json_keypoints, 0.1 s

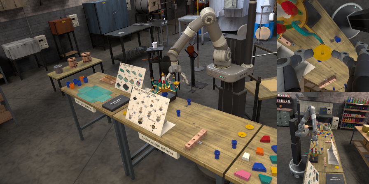R 394 -208 1086, 0 3 -100, -82 57 2, 49, tips 0 -38 163, 30 95 176, 0 34 166, -30 94 176. Base. Camera 1508 1206 1958, -40 -79 -46, -85 51 -14
{"arm": {"points": [394.7, -212.4, 1205.6, 422.3, -228.1, 1084.9, 365.9, -188.8, 1086.4], "thumb": [0.0, -37.7, 162.7], "index": [30.3, 94.7, 176.0], "middle": [0.0, 34.3, 165.9], "ring": [-30.3, 94.3, 176.2]}, "base": [0.0, 0.0, 0.000]}

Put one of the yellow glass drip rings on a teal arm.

{"arm": {"points": [394.0, -211.8, 1200.7, 415.7, -223.3, 1080.2, 371.3, -192.3, 1081.4], "thumb": [0.0, -28.3, 159.9], "middle": [0.0, 20.7, 161.1], "ring": [-30.3, 94.2, 176.3]}}
